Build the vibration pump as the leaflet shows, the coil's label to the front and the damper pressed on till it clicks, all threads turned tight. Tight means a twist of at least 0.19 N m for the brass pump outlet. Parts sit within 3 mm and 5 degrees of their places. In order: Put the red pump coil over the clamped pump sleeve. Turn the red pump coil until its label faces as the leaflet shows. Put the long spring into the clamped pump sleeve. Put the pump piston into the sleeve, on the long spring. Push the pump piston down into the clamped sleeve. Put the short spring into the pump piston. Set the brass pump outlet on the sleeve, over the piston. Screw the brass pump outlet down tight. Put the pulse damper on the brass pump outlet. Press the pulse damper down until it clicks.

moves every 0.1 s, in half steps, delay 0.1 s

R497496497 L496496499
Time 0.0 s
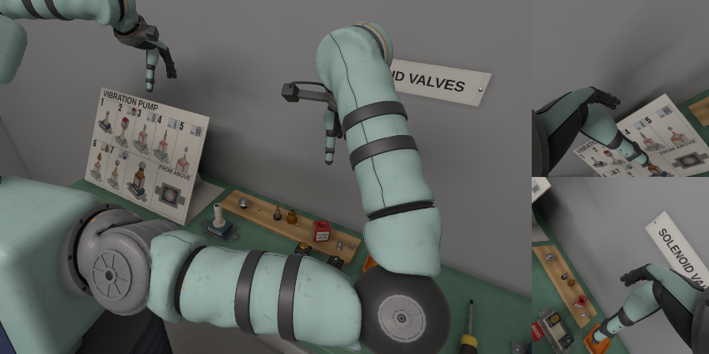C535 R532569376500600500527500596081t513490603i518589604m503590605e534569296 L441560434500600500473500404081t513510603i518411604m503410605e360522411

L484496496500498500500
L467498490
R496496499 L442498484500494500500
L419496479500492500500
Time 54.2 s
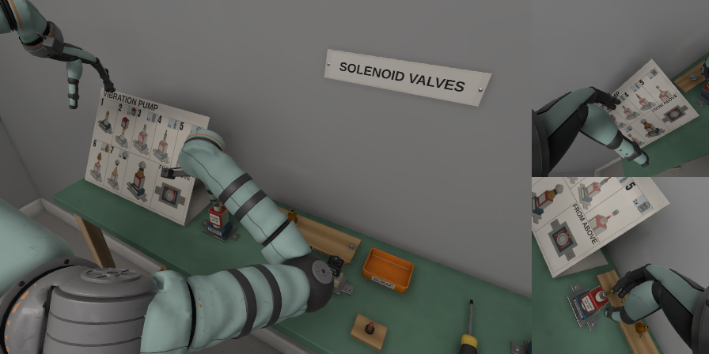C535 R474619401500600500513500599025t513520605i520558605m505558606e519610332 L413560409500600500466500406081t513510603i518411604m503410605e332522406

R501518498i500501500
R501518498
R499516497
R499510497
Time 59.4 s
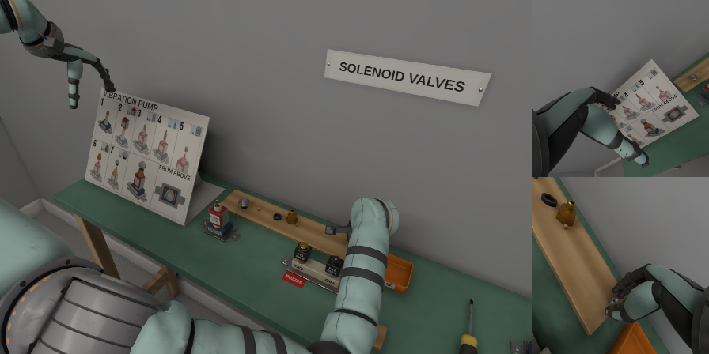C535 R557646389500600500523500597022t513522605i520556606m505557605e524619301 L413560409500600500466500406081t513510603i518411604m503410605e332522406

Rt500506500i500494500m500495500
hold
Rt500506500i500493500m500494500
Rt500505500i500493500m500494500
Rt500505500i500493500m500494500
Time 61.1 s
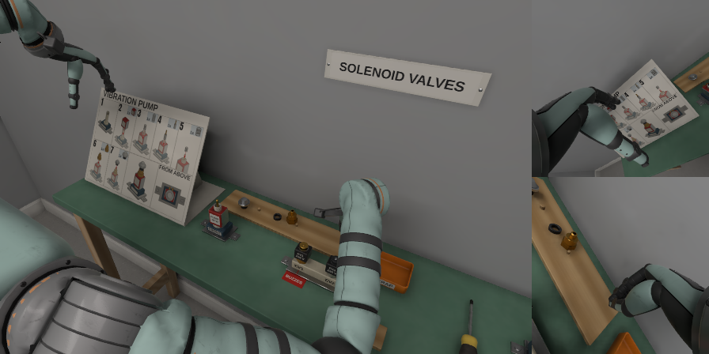C535 R545633391501600502523498597000t513534603i518537603m505550606e526616301 L413560409500600500466500406081t513510603i518411604m503410605e332522406

R395470518502500501500t499508497
R395472518m500490495e494504522
R395472518503500499500e493504533
R395472518t499507497e494500538
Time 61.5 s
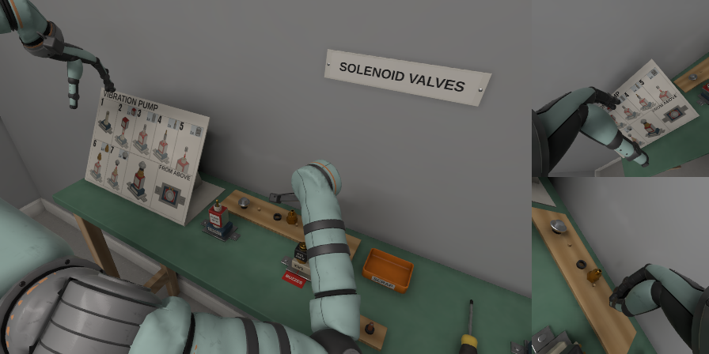C535 R526628395501600503523497597000t513535603i518538602m505550606e526616304 L413560409500600500466500406081t513510603i518411604m503410605e332522406

R395472518502498501500e495496545
R397472519503498502500e492492553
R398472517e490490559
R398470517502500501500e486486565
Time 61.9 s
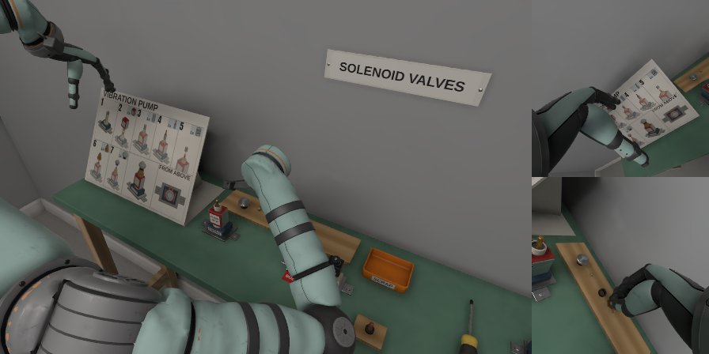C535 R500622400502600505523495597000t513535603i518538602m505550606e524614317 L413560409500600500466500406081t513510603i518411604m503410605e332522406

R398470517502500501500e480482571
R401474517502500501500e477482572
R408480516e475482568
R427490511502500501500t499506498m500489494e476492551
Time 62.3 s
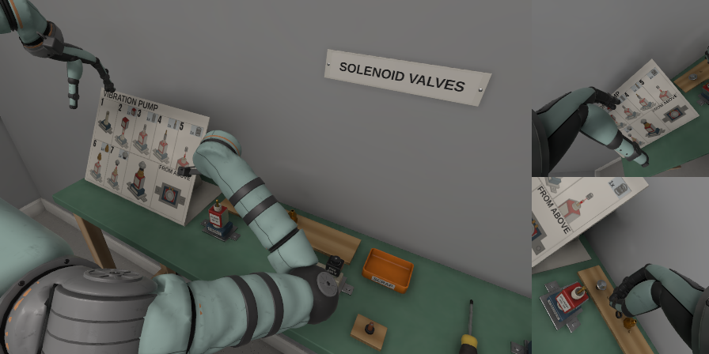C535 R479617404502600506523494597000t513535603i518538602m505550606e519610333 L413560409500600500466500406081t513510603i518411604m503410605e332522406

R453506505
R476512502502498501500
hold
Rt498502499i501505503m500491496
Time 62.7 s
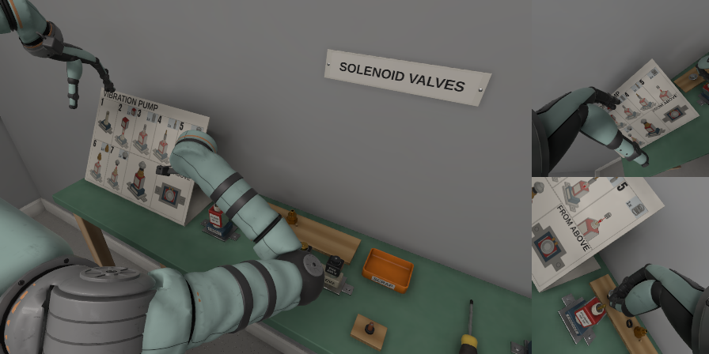C535 R472619406502600507522493597000t513535603i518537602m505550606e516611336 L413560409500600500466500406081t513510603i518411604m503410605e332522406

hold
hold
Rm500490495
hold
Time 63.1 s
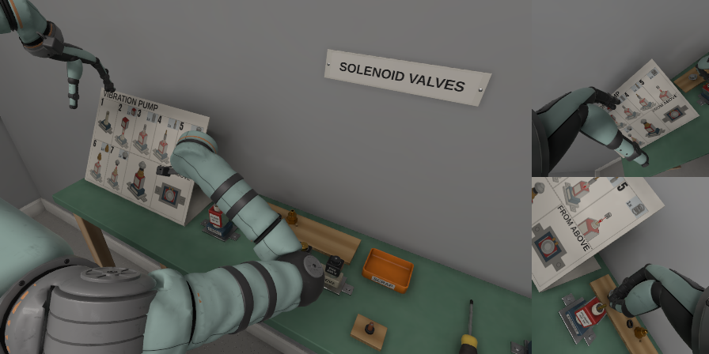C535 R472619406501600507522493597000t512534603i518538603m504551606e516611336 L413560409500600500466500406081t513510603i518411604m503410605e332522406

R500498496
hold
hold
hold
R498498499501500498500
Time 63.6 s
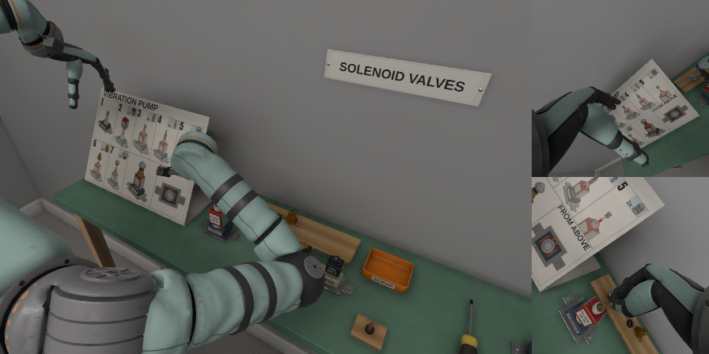C535 R472619405501600507522493597000t512534603i518538603m504550606e516611336 L413560409500600500466500406081t513510603i518411604m503410605e332522406

R494502499501502494500
R491504499500502493500
R494506499500500496500
R497508498
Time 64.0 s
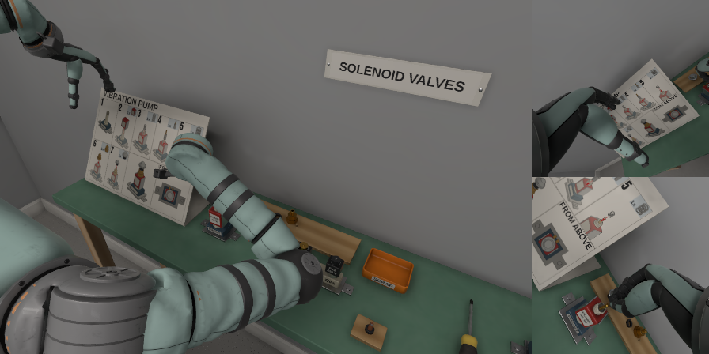C535 R471620406505600507523492597000t512534603i518538603m504550606e515611337 L413560409500600500466500406081t513510603i518411604m503410605e332522406

R499508497
R499508497
R499508497
R499506497
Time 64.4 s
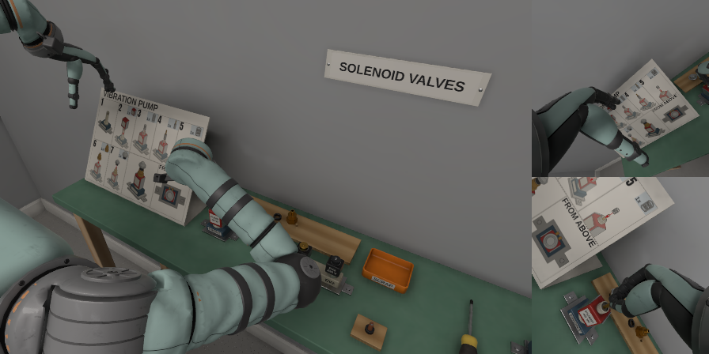C535 R471622406506600507522491597000t512534603i518538603m504550606e515613336 L413560409500600500466500406081t513510603i518411604m503410605e332522406

R499508497
R499508497
R498508499t500503499
R498508499t500504499
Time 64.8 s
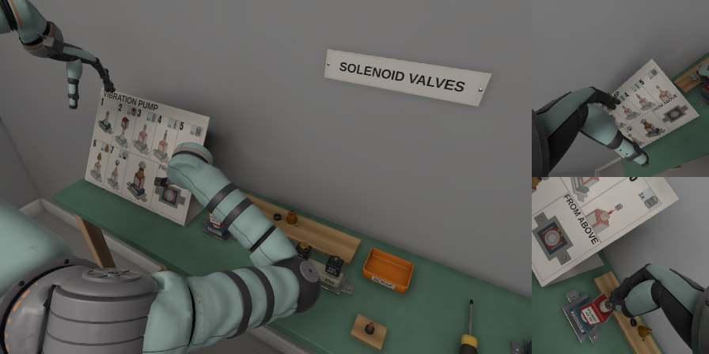C535 R471625405506600507522492597000t512534603i518537603m504550606e515614335 L413560409500600500466500406081t513510603i518411604m503410605e332522406

R500510500t500505498
R500510500t501507498m500489494
R498506499t501508497i501505502m500487493
Rm500488494
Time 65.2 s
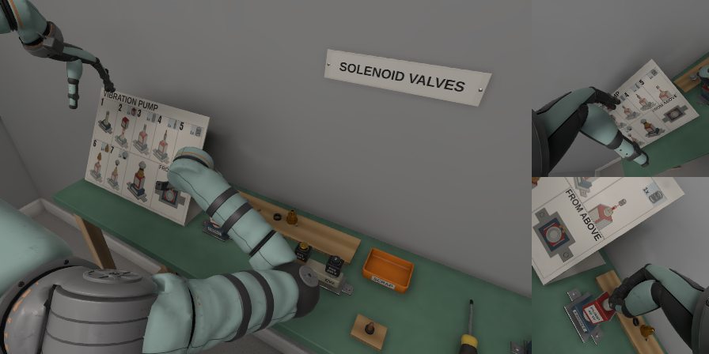C535 R471627405506600507522492597000t512534603i518537603m504549605e514616334 L413560409500600500466500406081t513510603i518411604m503410605e332522406

hold
Rm501489495
Rt500506498i501503501m501490495
Rt500503499i500501501m500495498
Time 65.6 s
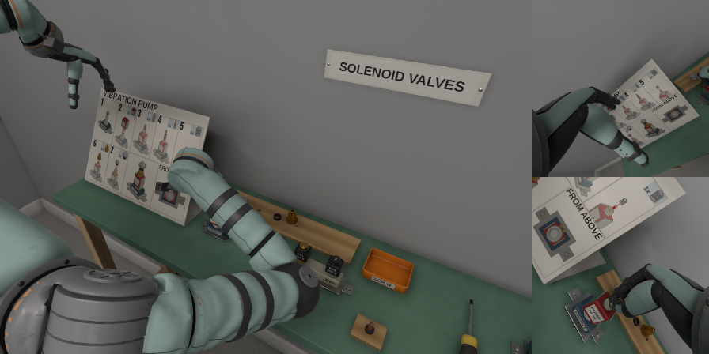C535 R471627405506600507522492597000t512534603i518537603m505550606e514616334 L413560409500600500466500406081t513510603i518411604m503410605e332522406

R497496501t500499500i500501500m499499499
Ri500502501m499500500
Rt500499500i500503501m499501500
R498496499500502500500t500499500i501505501m499502500
